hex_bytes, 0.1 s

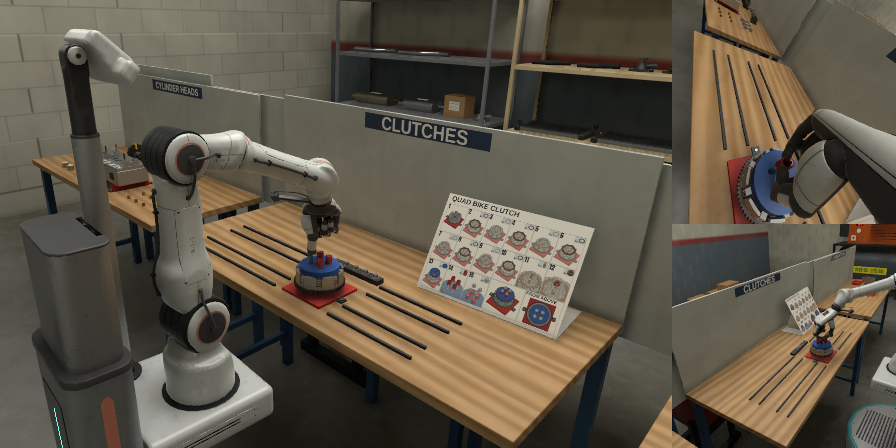R -58 628 1404, 0 100 -1, -1 1 100, 4, tips 25 48 154, 26 84 157, 9 64 89, -14 60 80, -31 60 72. Base. Camera 755, 1 36 93, 100 -2 0

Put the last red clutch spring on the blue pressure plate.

806801834800800800FFF800800800800800800800800800800800800800800800800800800
